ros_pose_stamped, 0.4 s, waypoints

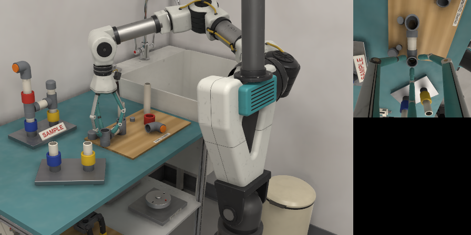R 565 -20 64, 0 -1 -100, -96 28 0, 40, tips 0 -25 200, 23 13 200, -23 13 200. Base. Camera -472 880 759, 57 -70 -43, -76 -65 5
pose: {position: {x: 0.5650, y: -0.0201, z: 0.0637}, orientation: {x: 0.598, y: -0.801, z: 0.001, w: 0.003}}
gripper: {position: 0.0396}
thumb: {thumb_x: 0.0000, thumb_y: -0.0254, thumb_z: 0.1997}
index: {index_x: 0.0231, index_y: 0.0129, index_z: 0.2000}
middle: {middle_x: -0.0233, middle_y: 0.0131, middle_z: 0.1999}
base: {forward: 0.0000, left: 0.0000, turn_left: 0.000}

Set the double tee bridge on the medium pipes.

pose: {position: {x: 0.5655, y: -0.0201, z: 0.0536}, orientation: {x: 0.598, y: -0.802, z: 0.001, w: 0.002}}
gripper: {position: 0.0137}
thumb: {thumb_x: 0.0000, thumb_y: -0.0017, thumb_z: 0.1918}
index: {index_x: -0.0065, index_y: -0.0041, index_z: 0.1889}
middle: {middle_x: 0.0055, middle_y: -0.0030, middle_z: 0.1887}
base: {forward: 0.0000, left: -0.0002, turn_left: 0.000}
